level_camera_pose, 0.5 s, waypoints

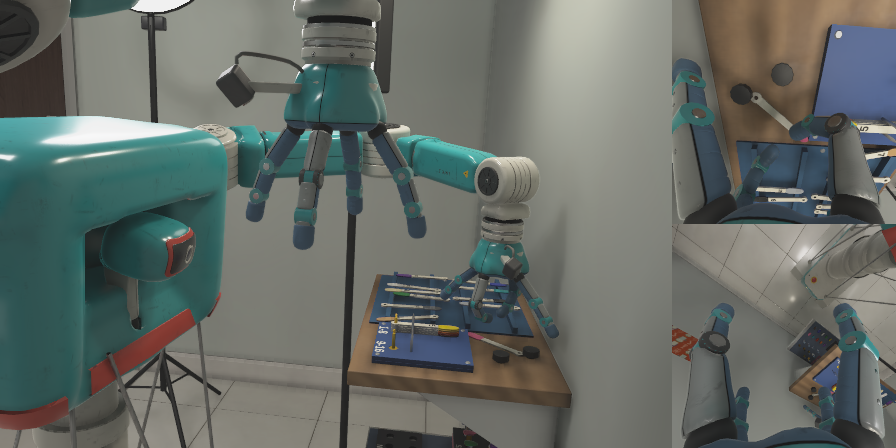R 0 98 484, 0 100 0, 29 0 96, 126, tips 0 -73 123, 72 0 123, 0 72 123, -72 0 123. L 251 319 826, 1 100 0, -77 0 -64, 20, tips 0 17 111, 95 0 109, 0 -17 111, -96 0 108. Base. Camera 355, 1 21 98, 100 -3 0
R500525371500600500529500596126t500500500i500500500m500500500r500500500 L563580456501600500423500436020t500500500i500500500m500500500r500500500 B500500500

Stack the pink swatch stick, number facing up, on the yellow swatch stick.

L563583457500600500424500435020i502500498m500499500r501500500
